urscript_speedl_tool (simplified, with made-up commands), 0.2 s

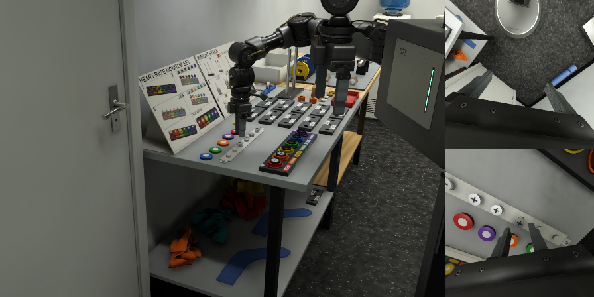R 73 597 1581, 1 100 -1, 29 -1 -96, 37. L 224 271 911, 0 100 0, 11 0 -99, 110. Base. Camera 656, 1 39 92, 100 -2 0

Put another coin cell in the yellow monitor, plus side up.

right: speedl(in_tool([-0.003, -0.006, 0.032, 0.01, 0.00, 0.02]), a=5)
right: rq_move(168)
left: speedl(in_tool([0.000, 0.000, 0.000, 0.00, 0.00, 0.00]), a=5)
left: rq_move(0)
set_base([0.000, 0.000, 0.00])
